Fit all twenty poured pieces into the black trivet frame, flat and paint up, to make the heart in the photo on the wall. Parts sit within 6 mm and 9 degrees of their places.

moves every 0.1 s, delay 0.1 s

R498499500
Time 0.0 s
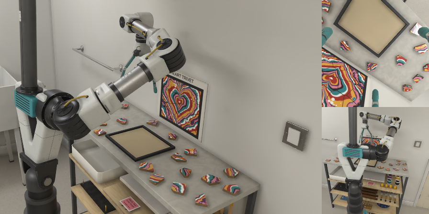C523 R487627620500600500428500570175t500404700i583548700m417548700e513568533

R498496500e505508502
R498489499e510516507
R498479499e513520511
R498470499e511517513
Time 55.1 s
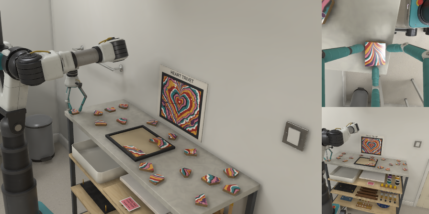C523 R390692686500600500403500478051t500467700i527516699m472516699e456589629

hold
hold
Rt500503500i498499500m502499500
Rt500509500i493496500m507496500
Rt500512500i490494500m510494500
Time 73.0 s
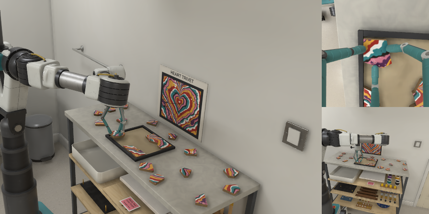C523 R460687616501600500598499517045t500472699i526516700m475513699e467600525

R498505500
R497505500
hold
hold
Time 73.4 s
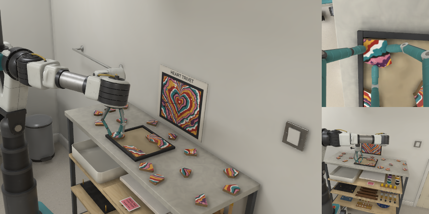C523 R460689616501600500598499517045t500472699i526516700m475513699e467601526

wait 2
Rt500507498i488493497m510495497
Rt500501500i495496499m504499499
Rt500496500i501500499m497502500
Rt500494501i503501500m495504501
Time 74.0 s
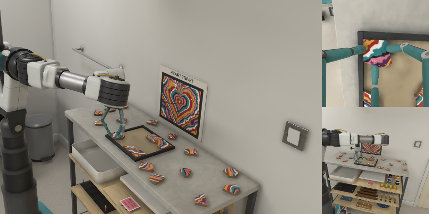C523 R459690616501600500598499517045t500472699i526516700m475513699e467601526

Rt500493501i504502500m494504501
Rt500497500i503502500m497502500
R498497500i501501500
R498496500t500501500
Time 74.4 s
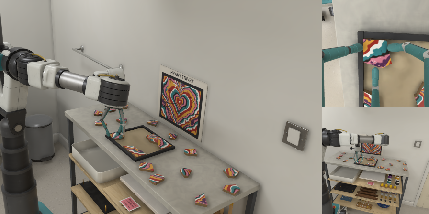C523 R459690616501600500598499517056t500465700i530517699m470517700e467601526

R498492501500497500500
R498489501500494500500
R498487504500482499500
R498489507500468499500
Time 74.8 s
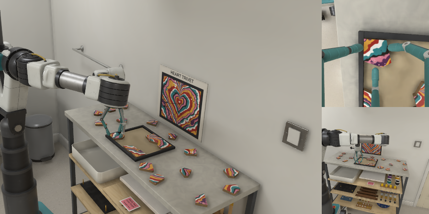C523 R459688616501600500598499521056t500466700i530517699m470517699e467601526

R504492515499453499500
R514495525499442499500e510496522
R527497535499436499500e513493531
R537498543499433499500
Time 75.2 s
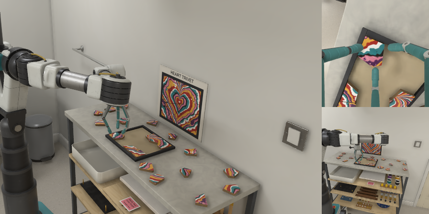C523 R460686620502600500581498558056t500466700i530517699m470517699e469600529

R542498548499433499500
R545499550499432498500
R546499551500432498500
R546498551500432498500
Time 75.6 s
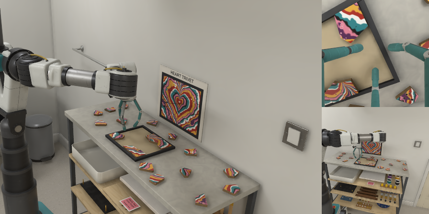C523 R473686634502600500522499598056t500466700i530517699m470517699e474598543

R546498551500432498500e508498549
R546498550499432498500e506496551
R544498549499434497500e504498551
R541498546500437497500e502499548
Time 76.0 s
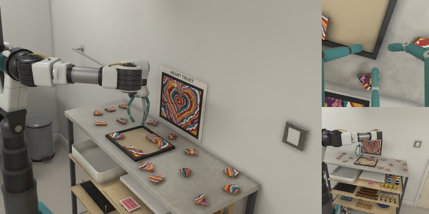C523 R489686650502600501451500587056t500466700i530517699m470517699e477597558

R533499537500449497500
R523498526500464498500
R513498515500479498500
hold
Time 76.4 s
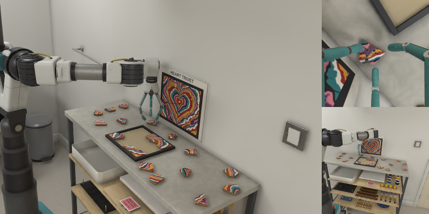C523 R501686662502600502410501544056t500466700i530517699m470517699e477597572

hold
hold
hold
hold
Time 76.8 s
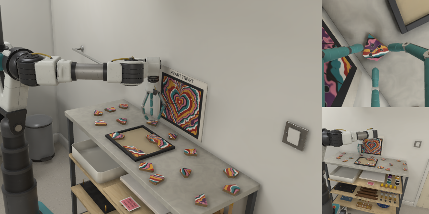C523 R502685664503600502407502536056t500466700i530517699m470517699e477597574

R499501500500500500500
R499505500500499501500
R500509500
R500512500
R499512500
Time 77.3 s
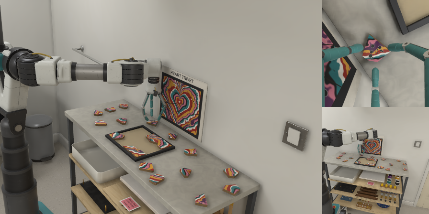C523 R503687664502600502407501536056t500466700i530517699m470517699e477598574

R499512500
R499509501
R498506500
R498503500
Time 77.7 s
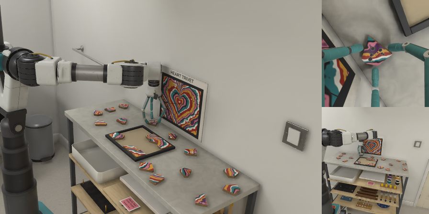C523 R503691664502600502407501536056t500466700i530517699m470517699e477600575

hold
hold
hold
R497498499499501501500t500503500i498499500m502499500
R496498498498501502500t500509500i493496500m507496500
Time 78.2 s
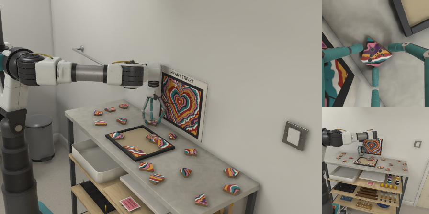C523 R503692664502600502407501536056t500466700i530517699m470517699e477600575

R495498498498501502500t500512500i490494500m510494500
R495498498498501502500t500512500i490494500m510494500
Rt500502499i497498499m504498499
Rt500504498i492496497m509496497
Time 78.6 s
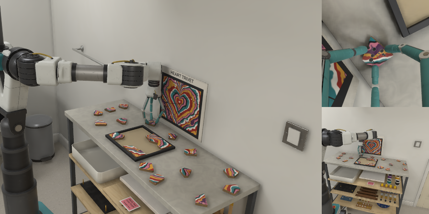C523 R502691664500600500407500537037t500478700i523513700m476513700e477600576

R498500499t500509497i488494496m513493496
R498498499t500510498i486493497m514493497
R498497499t500511497m515492496
R498496500i486492496
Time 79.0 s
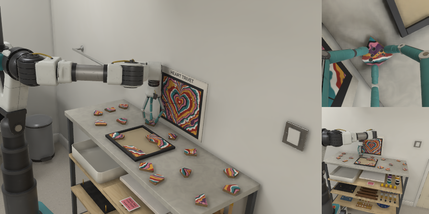C523 R501691663500600500407500537037t500478699i522513699m476513700e477600576

R499493500
R499489500t500510498
R497482499500501500500
R495477496500506500500e500488494
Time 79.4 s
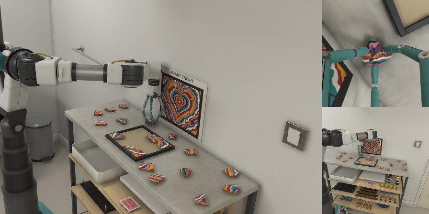C523 R501690663500600500407500537037t500478699i522513700m476513700e477600576

R487479487500519500500
R478484476499534500500
R467492463499551500500
R460495454499564500500
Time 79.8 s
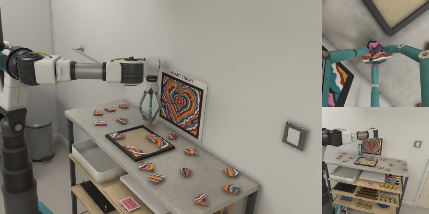C523 R497684659500600500418500557037t500478699i522513700m476513700e477596572

R456497449500572500500e496500443
R453498447500576500500e493499443
R453499447500577500500
R453500448499576501500
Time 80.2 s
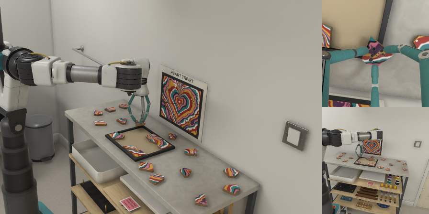C523 R484683643500600500480500598037t500478699i522513700m476513700e476596555

R458502452499573501500
R466503460499566501500
R477503472499551500500
R486502483499534500500
